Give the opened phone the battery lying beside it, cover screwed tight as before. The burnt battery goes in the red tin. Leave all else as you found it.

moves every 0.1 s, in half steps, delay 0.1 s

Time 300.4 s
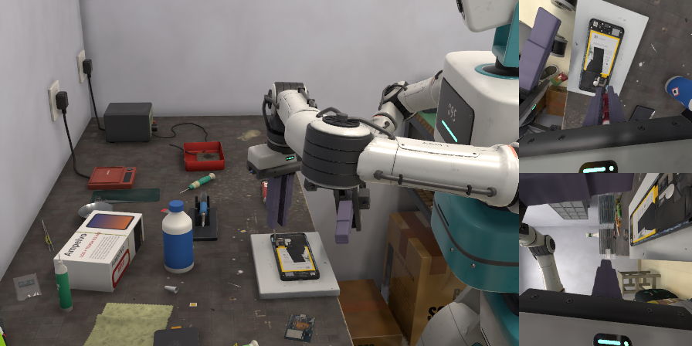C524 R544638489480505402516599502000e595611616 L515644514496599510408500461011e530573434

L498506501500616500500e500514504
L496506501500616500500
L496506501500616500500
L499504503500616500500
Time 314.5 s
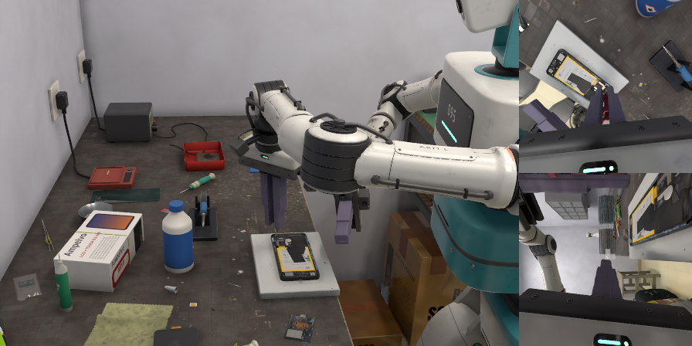C524 R544638489480505402517599502000e595611616 L514644514505599509413500550011e530575436

L503500501500436500500
L500500500499478498500
hold
hold
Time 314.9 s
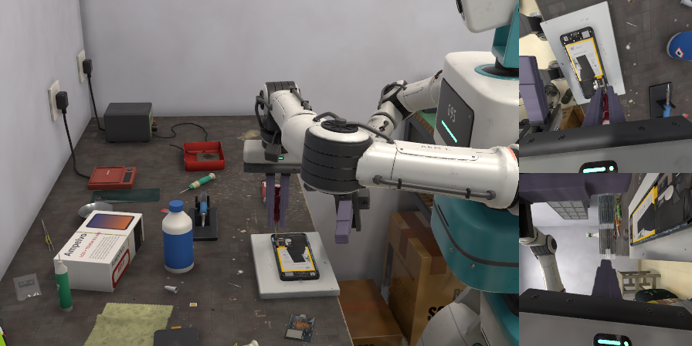C524 R544638489480505402517599502000e595611616 L515644514500599511400500501011e530574434

L503498501501462502500e501482502
L503496501499422503500
L500494500500410500500
L503496501499414498500
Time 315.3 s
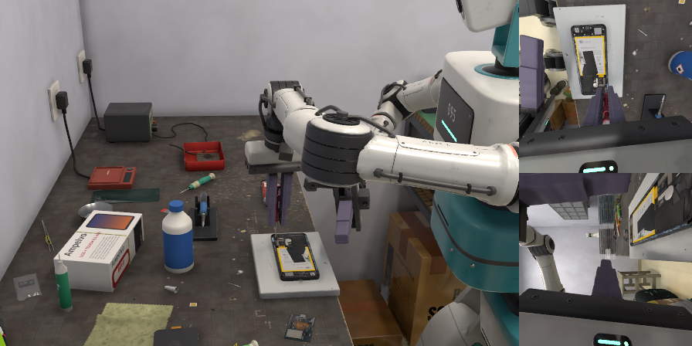C524 R544638489480505402517599502000e595611616 L515643515496599510404499472011e530572434

L508492503500432500500
L518490508500450500500
L529492512500458500500e505482517
L539494517500460500500
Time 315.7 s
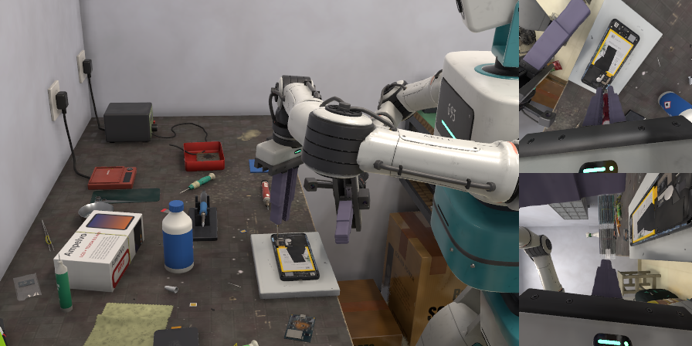C524 R544638489480505402517599502000e595611616 L517642515492599507432500427011e531570436

L547496520500460500500
L549496521500460500500
L547498520500460500500
L542500518502460499500
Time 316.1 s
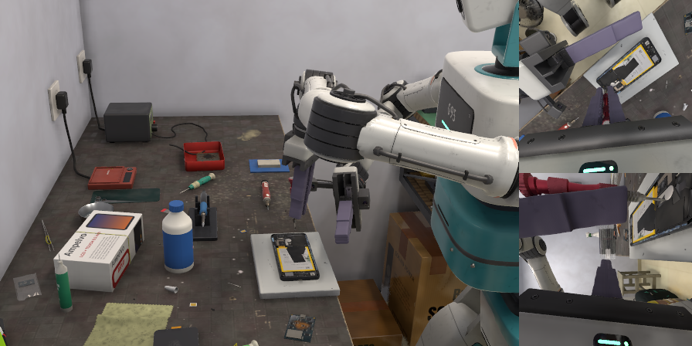C524 R544638489480505402517599502000e595611616 L527641520490599504458500409011e532566442

L531502513502460499500
L521504509500464500500
L510504504499478498500
hold
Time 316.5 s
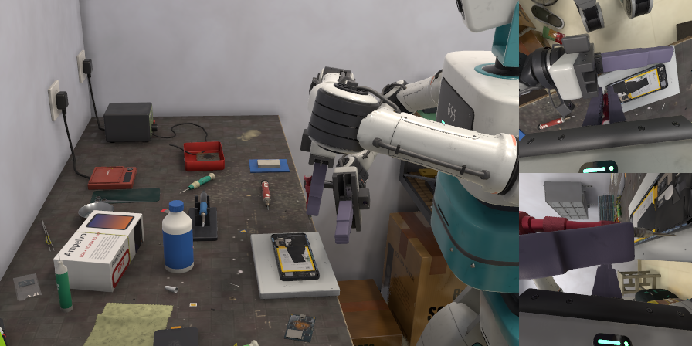C524 R544638489480505402517599502000e595611616 L534641523489599501486500401011e534565447

hold
L499500498500542500500e497496488
L499500498500586500500
L499500498500600500500
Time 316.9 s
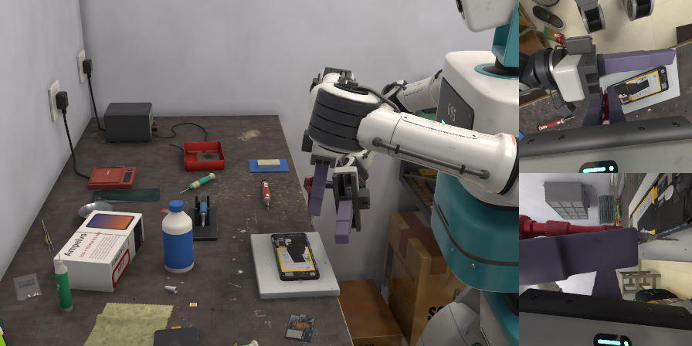C524 R544638489480505402517599502000e595611616 L534642523490599502476500403011e534565447

L499502498500602500500
L497500499500602500500e494512479
L497500499500602500500
L497500499500602500500
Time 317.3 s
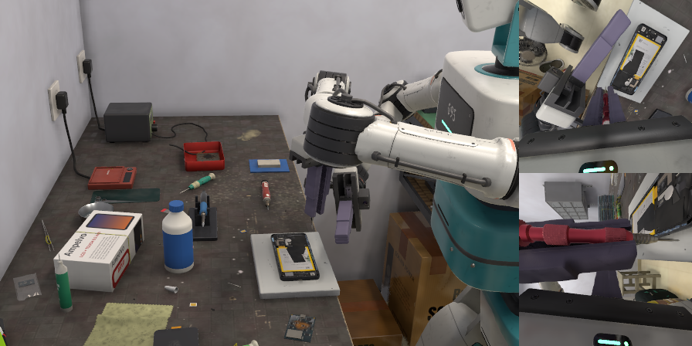C524 R544638489480505402517599502000e595611616 L534642522495599509415500448011e532569442

L497500499500600500500
L498500501500600500500e499514503
L498500501500602500500
L498500501501602502500
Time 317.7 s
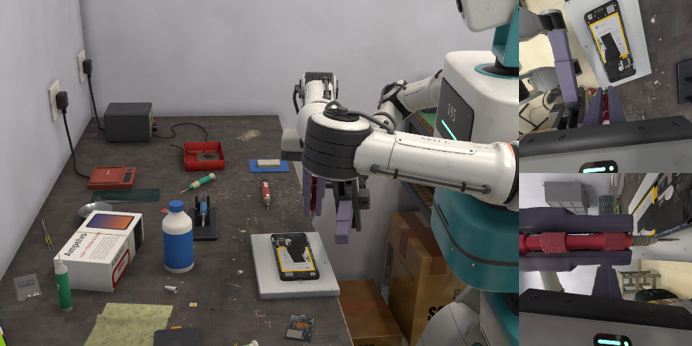C524 R544638489480505402517599502000e595611616 L533642522503599510403501523011e531573440

L498500501501602502500e502508516
L498500501500602500500
L498500501500602500500
L499500503500602500500e507504527
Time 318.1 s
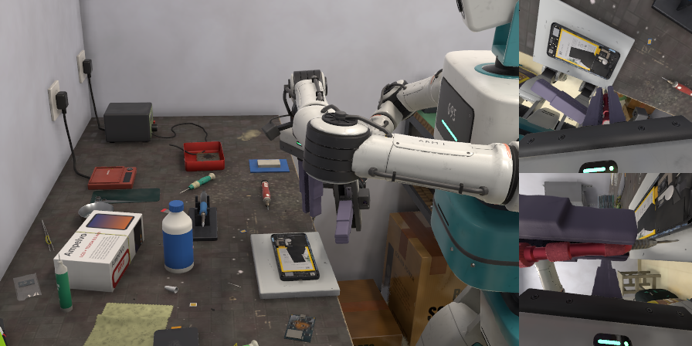C524 R544638489480505402517599502000e595610616 L533642522509599505447500585011e532575444

L499500503501596502500
L499500503501558502500
L500500500500520500500
hold
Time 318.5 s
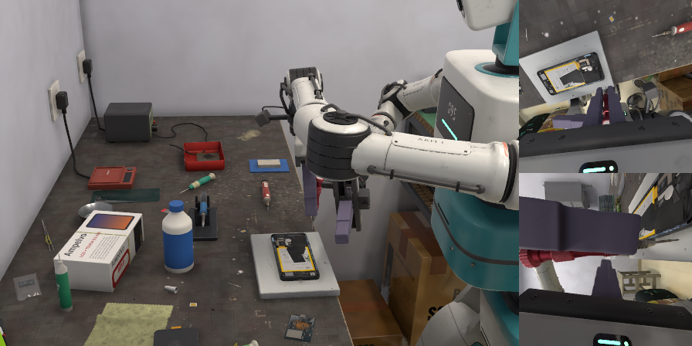C524 R544638489480505402517599502000e595610616 L533642523510599499509500600011e533576449

hold
L490498496500456500500e497492486
L476496488500412500500e492492464
L459496480502398499500e489498457
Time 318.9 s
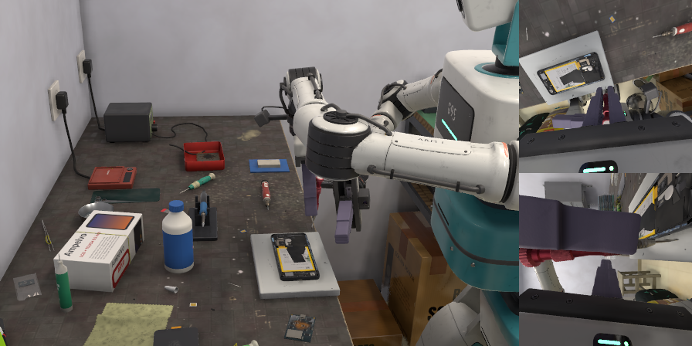C524 R544638489480505402517599502000e595611616 L532642523510599500497500600011e533576448

L449500475502398499500e490498459
L444504473499398498500e493494462
L445504475500398500500e494492470
L456504481500398500500e497492471
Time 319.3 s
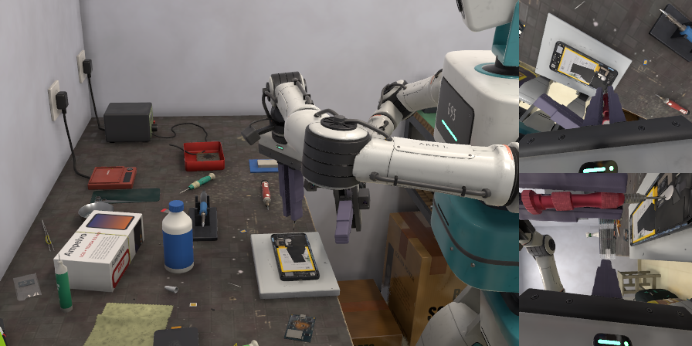C524 R544638489480505402517599502000e595611616 L521641517508599508427500568011e531575438

L473506487500406500500
L486504493498442501500
hold
L500500500500498500500
